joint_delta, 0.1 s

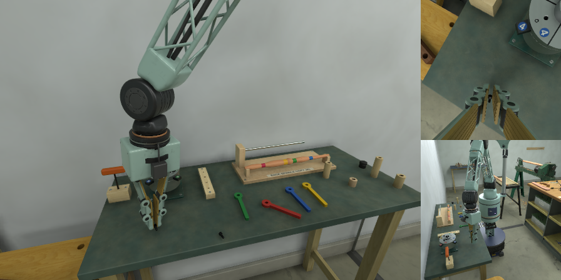R joints 27 40 99 4 34 38, 782 -364 906, 12 -2 -99, -92 -39 -11, 9. Torso joints 75. Base. Camera 699 93 1325, -17 -90 -40, -98 21 -4

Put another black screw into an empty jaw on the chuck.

R515484532554434309499 B500500500
